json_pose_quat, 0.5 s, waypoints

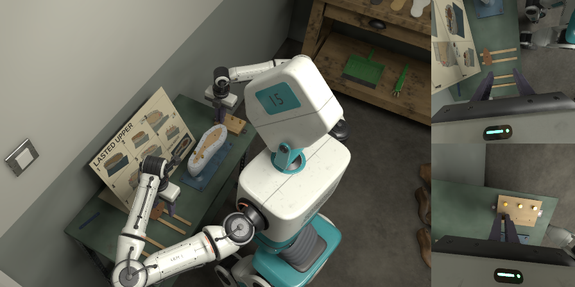R 527 -197 38, 0 0 -100, -97 -26 0, 9. L 320 293 167, 0 -1 -100, -97 -25 0, 56. Base. Camera -216 607 1359, 41 -43 -81, -71 -70 1
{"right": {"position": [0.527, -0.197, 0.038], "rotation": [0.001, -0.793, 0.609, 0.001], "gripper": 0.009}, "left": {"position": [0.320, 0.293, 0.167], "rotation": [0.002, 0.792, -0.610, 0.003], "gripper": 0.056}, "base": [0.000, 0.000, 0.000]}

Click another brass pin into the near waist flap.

{"right": {"position": [0.517, -0.184, 0.145], "gripper": 0.000}}
